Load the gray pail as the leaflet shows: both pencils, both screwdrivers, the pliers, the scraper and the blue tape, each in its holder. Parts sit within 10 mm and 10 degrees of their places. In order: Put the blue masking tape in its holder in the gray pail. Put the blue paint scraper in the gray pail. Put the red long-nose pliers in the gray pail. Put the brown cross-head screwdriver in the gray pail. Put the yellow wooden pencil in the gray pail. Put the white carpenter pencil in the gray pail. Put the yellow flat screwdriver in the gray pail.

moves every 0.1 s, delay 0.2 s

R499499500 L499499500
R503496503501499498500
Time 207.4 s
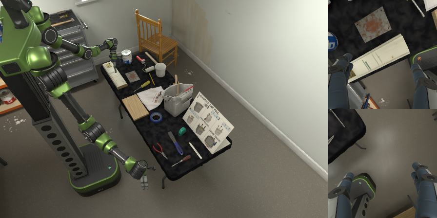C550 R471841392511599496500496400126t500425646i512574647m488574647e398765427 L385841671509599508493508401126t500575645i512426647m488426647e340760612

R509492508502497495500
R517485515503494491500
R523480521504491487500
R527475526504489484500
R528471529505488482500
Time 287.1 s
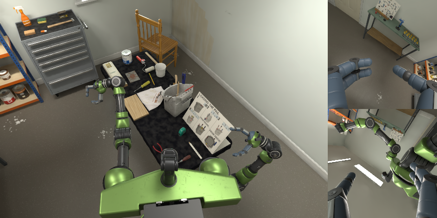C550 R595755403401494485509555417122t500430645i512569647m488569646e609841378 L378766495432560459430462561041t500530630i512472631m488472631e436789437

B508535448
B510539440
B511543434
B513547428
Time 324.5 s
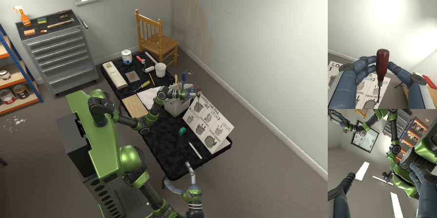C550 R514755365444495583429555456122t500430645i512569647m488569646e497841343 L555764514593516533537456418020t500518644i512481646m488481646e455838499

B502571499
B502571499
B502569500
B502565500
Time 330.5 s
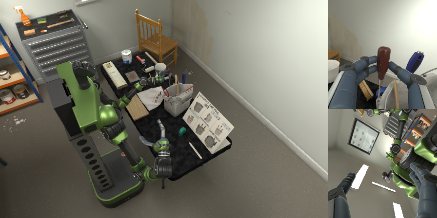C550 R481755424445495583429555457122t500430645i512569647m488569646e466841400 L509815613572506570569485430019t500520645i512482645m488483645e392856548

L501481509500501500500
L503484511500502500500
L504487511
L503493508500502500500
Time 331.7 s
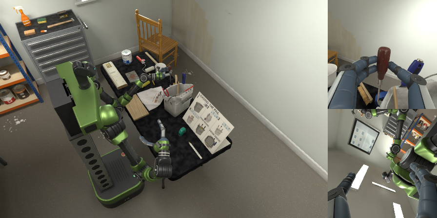C550 R482755424445495583429555456122t500430645i512569647m488569646e466841400 L511810616574507567567483428019t500519645i512482645m488483645e396855552

L498509496
L499509498
L499509499t500482493m500512496
L499508499
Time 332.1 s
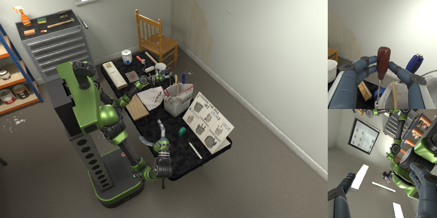C550 R482755424445495583429555456122t500430645i512569647m488569646e466841400 L510814614573507568568482429019t500519645i512482645m488483645e394856550

L499508499
hold
hold
hold
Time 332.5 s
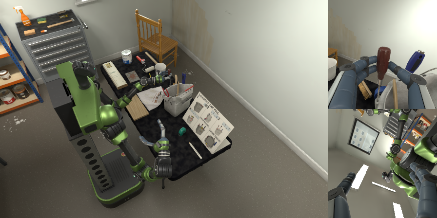C550 R482755424445495583429555456122t500430645i512569647m488569646e466841400 L510817614573507568568482429019t500519645i512482645m488483645e392856549

hold
L499509499
L499519497
L499528495
L500529495500501499500
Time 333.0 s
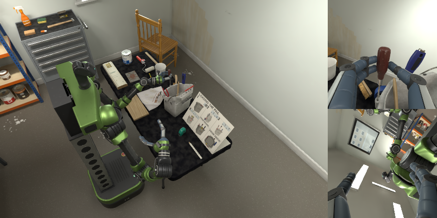C550 R482755424445495583429555456122t500430645i512569647m488569646e466841400 L511819613573507568568482429019t500519645i512482645m488483645e391856548

L500527496
L500524497
L499519497
L499515497
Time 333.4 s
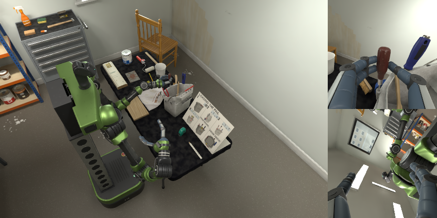C550 R482755424445495583429555456122t500430645i512569647m488569646e466841400 L511829612574506567567482428019t500519645i512482645m488483645e388858546

L499508498
hold
hold
hold
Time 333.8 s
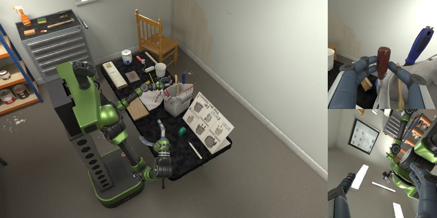C550 R482755424445495583429555456122t500430645i512569647m488569646e466841400 L511833611574506567567482428019t500519645i512482645m488483645e387858545

Lt500486495i500511496m500509497
Lt500495499i500504499m500503500
Lt500501500i500499500m500499500
Lt500502500i500498500m500498500
Lt500503500i500497500m500497500
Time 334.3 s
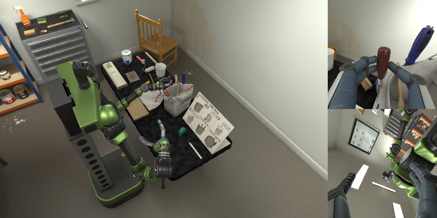C550 R482755424445495583429555456122t500430645i512569647m488569646e466841400 L511833611574507567567482428021t500520645i512482646m488482646e387858545

Lt500504500i500496500m500496500
Lt500511500i500490500m500489500
Lt500509500
Lm500493500
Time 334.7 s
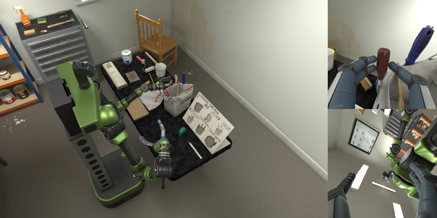C550 R482755424445495583429555456122t500430645i512569647m488569646e466841400 L511833611574507567567482428028t500524645i512478646m488478646e387858545

Li500496501m500497501
hold
hold
hold
hold
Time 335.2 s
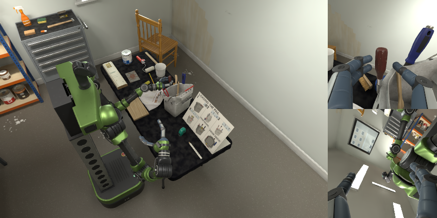C550 R482755424445495583429555456122t500430645i512569647m488569646e466841400 L511833611574507567567482428046t500532645i512469647m488469647e387858545

L497499500
L491497494
L484494488
L478488481
L476481480
L478473482
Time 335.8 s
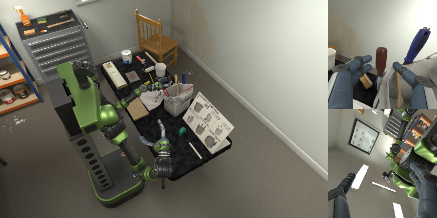C550 R482755424445495583429555456122t500430645i512569647m488569646e466841400 L507831608574507567567482428046t500532645i512469647m488469647e383859542

L482468486
L488470490
L491476494
L495485497
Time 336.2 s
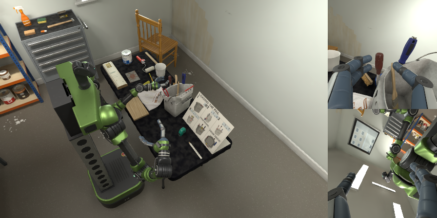C550 R482755424445495583429555456122t500430645i512569647m488569646e466841400 L501822602574507567567482428046t500532645i512469647m488469647e380860540

hold
hold
hold
L500489500503501502500t500505500i500496500m500496500
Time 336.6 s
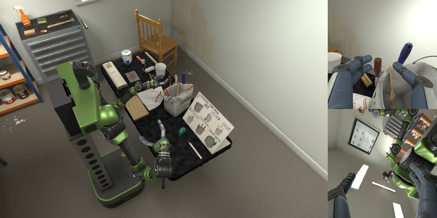C550 R482755424445495583429555456122t500430645i512569647m488569646e466841400 L500818601574507567567482428046t500532645i512469647m488469647e380860540

L502478501506503504500t500510500i500490500m500490500
L505467502508506507500
L506466504507509509500
L507473504502512511500
L505482503497515511500
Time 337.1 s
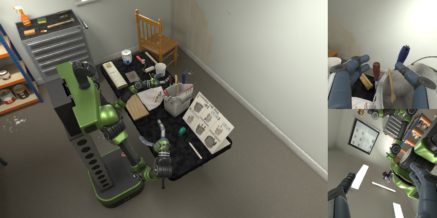C550 R482755424445495583429555457122t500430645i512569647m488569646e466841400 L502811601576506564565490424062t500540645i512461647m488461647e387858545

L503490501491517509500
L500494498488517507500
L497493495485516505500
L494490492484516503500
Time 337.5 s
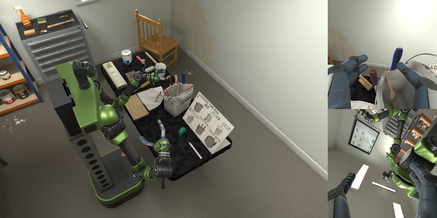C550 R482755424445495583429555457122t500430645i512569647m488569646e466841400 L504805602585518550551494414065t500541645i512459647m488460647e396854554

L490484488483515502500
L486479484483515502500
L481471479484515502500
L477465474484515503500
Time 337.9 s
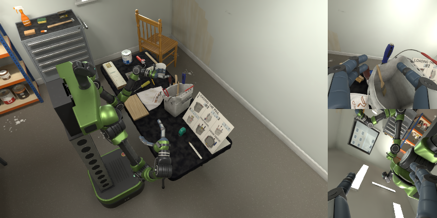C550 R482755424445495583429555457122t500430645i512569647m488569646e466841400 L502802598591529529535479409065t500542645i512459647m488460647e399851560

L474463468485513506500
L473467464485510509500
L477478465485506513500
L482491469485502515500
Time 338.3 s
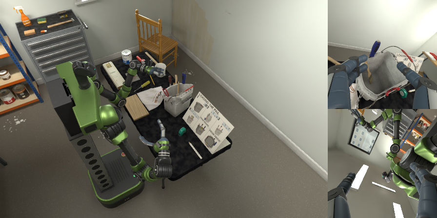C550 R482755424445495583429555456122t500430645i512569647m488569646e466841400 L495791588593537507522463410065t500542645i512459647m488460647e404847567

L489504477486499517500
L494513483486498517500
L499520488486497517500
L501525490485497517500
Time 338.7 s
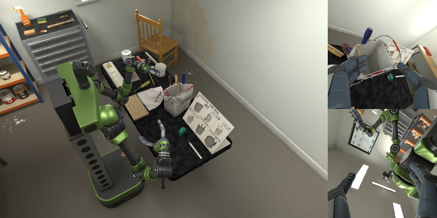C550 R482755424445495583429555456122t500430645i512569647m488569646e466841400 L489789577585553497527452417065t500542645i512459647m488460647e408844568

L503529492486496517500
L503530493486496516500
L504529495488497514500
L503526496490497512500
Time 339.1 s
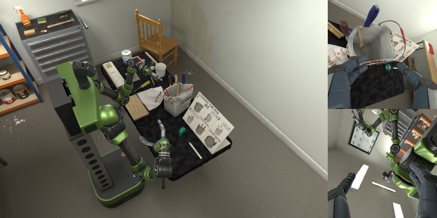C550 R482755424445495583429555456122t500430645i512569647m488569646e466841400 L490798574572568490541445427065t500542645i512459647m488460647e409845566

L502520497492498510500
L501515497494499507500
L500508499497499504500
L499504500
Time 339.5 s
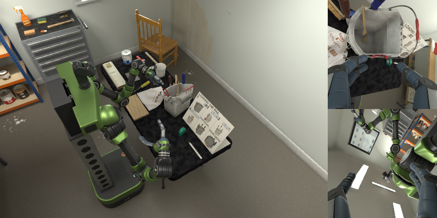C550 R482755424445495583429555456122t500430645i512569647m488569646e466841400 L491807572563576483551443435065t500542645i512459647m488460647e408846564

hold
hold
hold
L505507498500500501500
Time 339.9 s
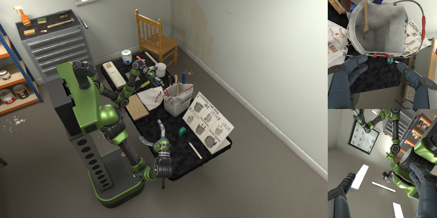C550 R482755424445495583429555456122t500430645i512569647m488569646e466841400 L491808572561577482553444437065t500542645i512459647m488460647e408846564

L511515496501500502500
L515520495
L514519496502500501500
L511516497501500501500
L509513497501500501500
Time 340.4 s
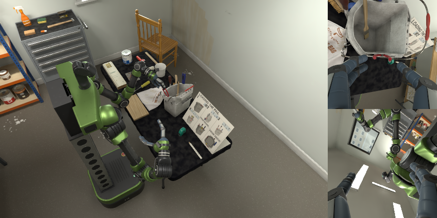C550 R482755424445495583429555456122t500430645i512569647m488569646e466841400 L495813570559579483554445436065t500542645i512459647m488460647e408847561

L506507497502500502500
L505502496504500503500
L503498496505500504500
L503497496505500504500
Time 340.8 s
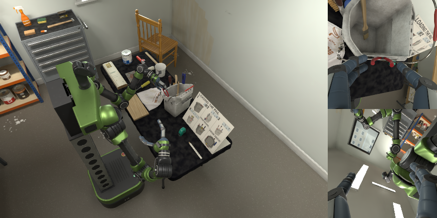C550 R482755424445495583429555456122t500430645i512569647m488569646e466841400 L499818569558580484555448435065t500542645i512459647m488460647e409847559

L502496497504500504500
L502497497504500504500
L502497496504500504500
L502497496505500504500
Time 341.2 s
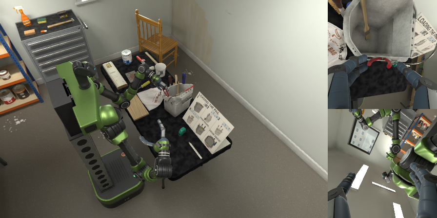C550 R482755424445495583429555456122t500430645i512569647m488569646e466841400 L500817568553584489558454432065t500542645i512459647m488460647e413845559

L502496496505500504500
L502497496504500504500
L502497497504500503500
L501497498503500502500
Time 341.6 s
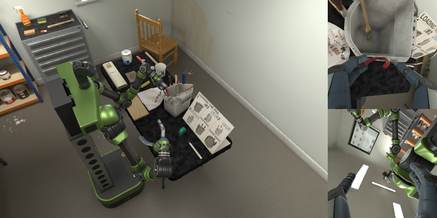C550 R482755424445495583429555456122t500430645i512569647m488569646e466841400 L501816567549587494560461430065t500542645i512459647m488459647e417843559

L500498498503500502500
hold
L499499500500500500500
L498500502498500499500
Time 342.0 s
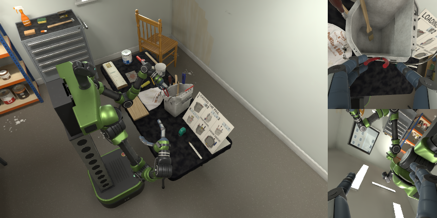C550 R482755424445495583429555456122t500430645i512569647m488569646e466841400 L502816566546589497561466429065t500542645i512459647m488459647e419841558

L496501504497500497500
L494501505495500496500
L491497506495500495500
L488492505495500495500
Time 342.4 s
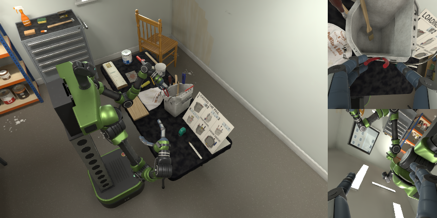C550 R482755424445495583429555456122t500430645i512569647m488569646e466841400 L502816566548588495560463429065t500542645i512459647m488459647e417842559

L485483505
L484477504
L484476503
L486479503
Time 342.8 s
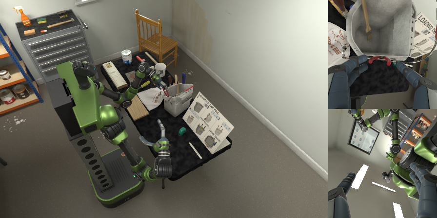C550 R481755424445495583429555456122t500430645i512569647m488569646e466841400 L498813568552585491558457431065t500542645i512459647m488459647e415843561

L490487502
hold
hold
hold
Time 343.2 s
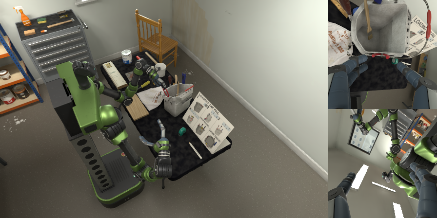C550 R482755424445495583429555456122t500430645i512569647m488569646e466841400 L494806569552585491558457431065t500542645i512459647m488459647e417841563

L503506504498500498500
L508513508496501495500
L511520509495501495500
L513521506496501495500
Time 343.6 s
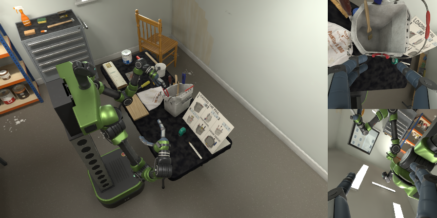C550 R482755424445495583429555457122t500430645i512569647m488569646e466841400 L495808570554584489557455432065t500542645i512459647m488459647e416842563

L512520502
L511517499
L509512497501500500500
L507508496502500502500
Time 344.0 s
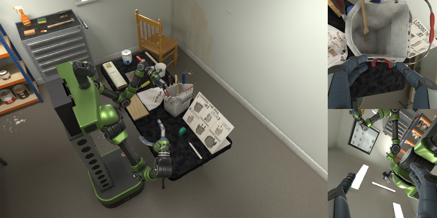C550 R482755424445495583429555456122t500430645i512569647m488569646e466841400 L500815571557581486555450433065t500542645i512459647m488459647e412845561

L505503496503500503500
L504500497504500503500
L503497496504500503500
L502497496504500504500
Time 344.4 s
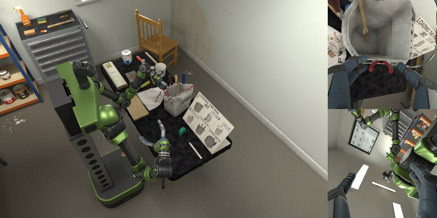C550 R482755424445495583429555456122t500430645i512569647m488569646e466841400 L503817570555583488556453432065t500542645i512459647m488459647e413844560

L502497496504500504500
L502497496505500504500
L502497496505500504500
L502497496504500504500
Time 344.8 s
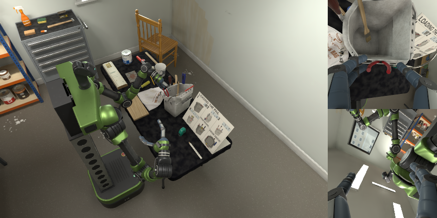C550 R482755424445495583429555456122t500430645i512569647m488569646e466841400 L504816568551586493558460429065t500542645i512459647m488459647e417842560

L502497497504500504500
L502497497503500503500
hold
L500498499501500501500
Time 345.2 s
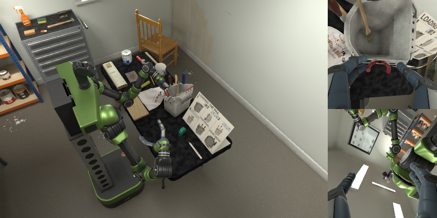C550 R482755424445495583429555456122t500430645i512569647m488569646e466841400 L505816567546589497560466427066t500542645i512459647m488458647e420840559

L499499500
L498499501499500499500m500502500
L496501503497500497500
L494500504496500496500
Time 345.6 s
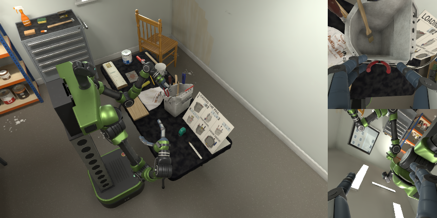C550 R482755424445495583429555456122t500430645i512569647m488569646e466841400 L505816567545589498560467427066t500542645i512459647m488458647e421840559

L491497505496500495500
L488491506496500496500m500500499
L485483505m500499500
L484476504m500499500
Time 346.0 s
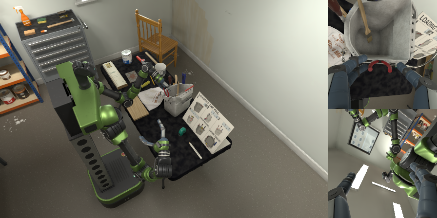C550 R482755424445495583429555456122t500430645i512569647m488569646e466841400 L503815568550586494558461429065t500542645i512459647m488460647e418841560

L485475503
L487479502
L491487502
hold
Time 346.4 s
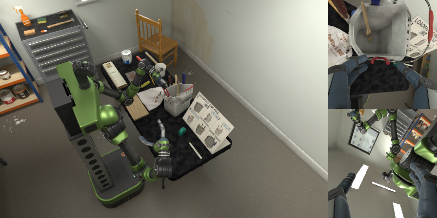C550 R482755424445495583429555456122t500430645i512569647m488569646e466841400 L498807569551586493558460429065t500542645i512459647m488459647e420839563

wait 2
Lt500501500
Lt500506502i500495501m500495501
Lt500516503i500485502m500485502
Lt500525502i500479502m500476502
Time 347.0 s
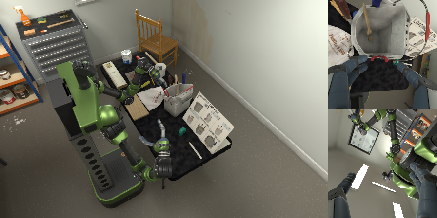C550 R482755424445495583429555456122t500430645i512569647m488569646e466841400 L497806569550586493558460429068t500543646i512458647m488458647e420838564

Lt500524500i500473499m500476500
Lt500519497m500482498
Lm500489498
hold
